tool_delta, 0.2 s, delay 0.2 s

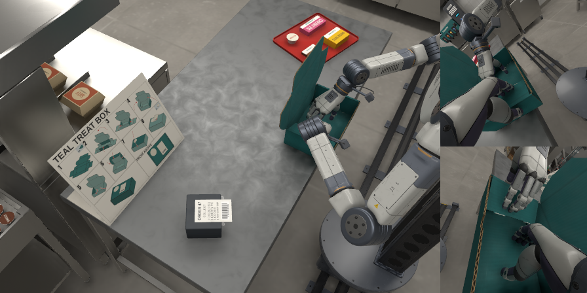R 395 1152 944, -1 100 0, -86 -1 -51, 67, tips 15 6 124, 21 88 125, 4 89 125, -12 88 122, -27 91 109. L 344 1104 797, 1 100 0, -52 1 -86, 56, tips 19 -32 126, 22 -102 126, 4 -105 127, -13 -100 123, -28 -95 107. Base. Camera 2010, 0 81 58, 100 0 0

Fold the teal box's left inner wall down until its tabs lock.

R501497509501501500499t500501500i500500500m501498501r500499500l500500500 L499500501500500500477t502484494i504498499m500513501r501519499l499498499 B500500500
